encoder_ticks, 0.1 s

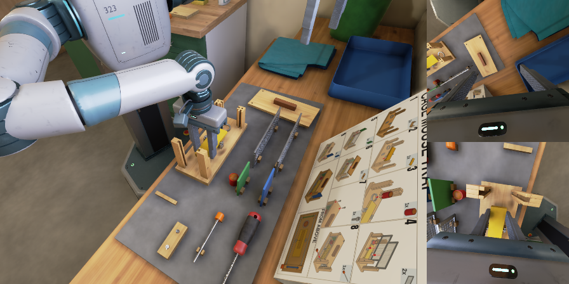R joints 93 24 -97 109 -90 83 -25, 538 -50 848, 0 0 -100, -93 -36 0, 43. L joints 123 58 -107 102 -71 98 -137, 557 385 1057, 0 0 -100, 0 100 0, 128. Torso joints 618. Base. Camera 904 -269 1362, -55 38 -75, 63 78 -7
3103,2316,940,3293,1021,2997,1762,43,3447,2709,833,3210,1240,3159,487,128,618,0,0,2048

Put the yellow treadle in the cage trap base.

3097,2315,936,3293,1015,2993,1764,35,3447,2709,833,3210,1240,3159,487,128,618,0,0,2048
